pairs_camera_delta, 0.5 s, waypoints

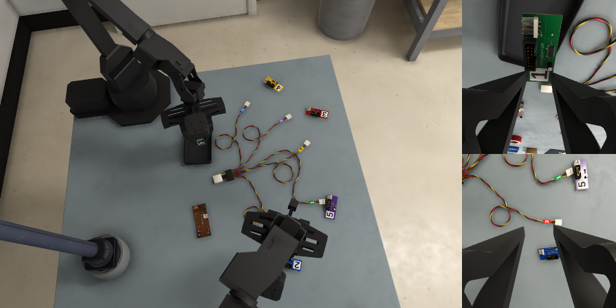R 114 147 759, 19 7 98, 95 26 -20, 28. L -78 -35 934, 13 70 70, 96 -26 7, 24. Camera 1740, -8 -43 -90

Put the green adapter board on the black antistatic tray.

R: position x=+0 y=+0 z=+0 rotation rx=+0.1 ry=+0.0 rz=+0.0 | L: position x=-10 y=+2 z=+12 rotation rx=+1.3 ry=+2.5 rz=+3.3 grip=-10
